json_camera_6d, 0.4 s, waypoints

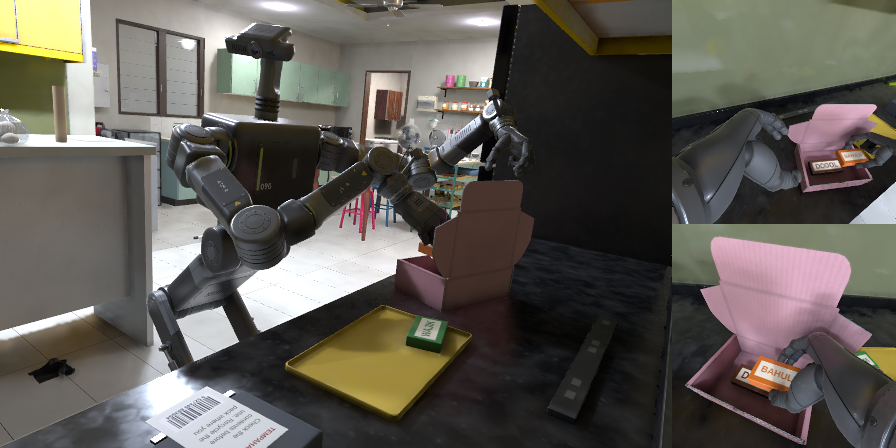R 232 44 1005, 36 78 51, 60 23 -77, 42, tips 15 17 124, 24 74 126, 6 73 125, -10 42 56, -22 42 51. L 427 -143 1151, -54 79 -30, -70 -22 68, 60, tips 15 -9 124, 24 -84 126, 6 -84 125, -10 -40 66, -21 -39 60. Base. Camera 371, 8 -97 -23
{"right": {"position": [0.232, 0.044, 1.005], "rotation": [0.719, -0.579, 0.385, 0.597, 0.230, -0.769], "gripper": 0.042, "thumb": [0.015, 0.017, 0.124], "index": [0.024, 0.074, 0.126], "middle": [0.006, 0.073, 0.125], "ring": [-0.010, 0.042, 0.056], "little": [-0.022, 0.042, 0.051]}, "left": {"position": [0.427, -0.143, 1.151], "rotation": [-0.478, -0.572, -0.667, -0.696, -0.216, 0.684], "gripper": 0.060, "thumb": [0.015, -0.009, 0.124], "index": [0.024, -0.084, 0.126], "middle": [0.006, -0.084, 0.125], "ring": [-0.010, -0.040, 0.066], "little": [-0.021, -0.039, 0.060]}, "base": [0.000, 0.000, 0.000]}

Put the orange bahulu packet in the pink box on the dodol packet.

{"right": {"position": [0.280, 0.045, 1.035], "rotation": [0.741, -0.569, 0.357, 0.562, 0.233, -0.794], "gripper": 0.027, "thumb": [0.016, 0.029, 0.123], "index": [0.023, 0.069, 0.125], "middle": [0.006, 0.066, 0.123], "ring": [-0.011, 0.042, 0.056], "little": [-0.022, 0.042, 0.051]}, "left": {"position": [0.427, -0.143, 1.151], "rotation": [-0.477, -0.572, -0.667, -0.696, -0.217, 0.684], "gripper": 0.060, "thumb": [0.015, -0.009, 0.124], "index": [0.024, -0.084, 0.126], "middle": [0.006, -0.084, 0.125], "ring": [-0.010, -0.040, 0.066], "little": [-0.021, -0.039, 0.060]}, "base": [0.000, 0.000, 0.000]}
